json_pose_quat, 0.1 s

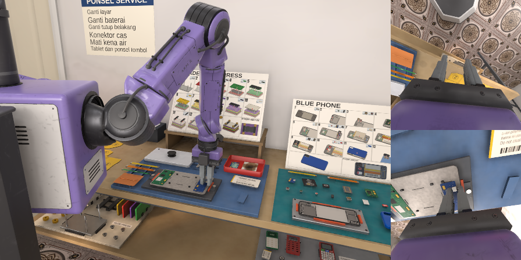R 371 -422 44, 0 1 -100, -32 -95 -1, 14. L 327 73 141, 0 0 -100, 0 100 0, 40. Camera -515 -399 527, 95 2 -32, 2 -100 1
{"right": {"position": [0.371, -0.422, 0.044], "rotation": [0.003, -0.987, 0.162, -0.001], "gripper": 0.014}, "left": {"position": [0.327, 0.073, 0.141], "rotation": [0.000, -0.001, 1.000, -0.001], "gripper": 0.040}}

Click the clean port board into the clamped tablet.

{"right": {"position": [0.371, -0.422, 0.042], "rotation": [0.003, -0.987, 0.163, -0.001], "gripper": 0.024}}
